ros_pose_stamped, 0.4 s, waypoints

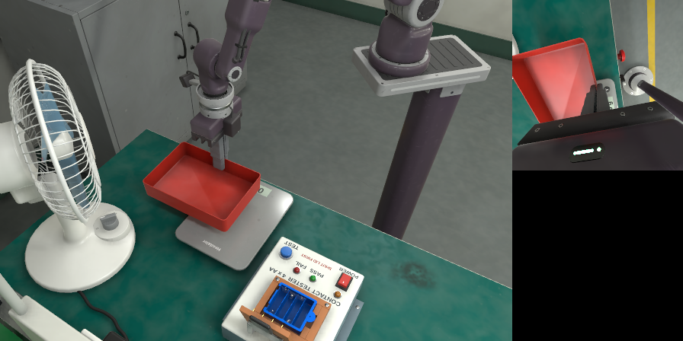R 520 67 78, 0 -1 -100, -69 -72 0, 2. Camera 606 735 741, -17 -68 -72, -97 24 0
pose: {position: {x: 0.5196, y: 0.0674, z: 0.0779}, orientation: {x: 0.927, y: -0.374, z: 0.003, w: 0.004}}
gripper: {position: 0.0022}

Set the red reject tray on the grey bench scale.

pose: {position: {x: 0.4820, y: 0.1299, z: 0.0635}, orientation: {x: 0.925, y: -0.381, z: -0.002, w: 0.000}}
gripper: {position: 0.0004}
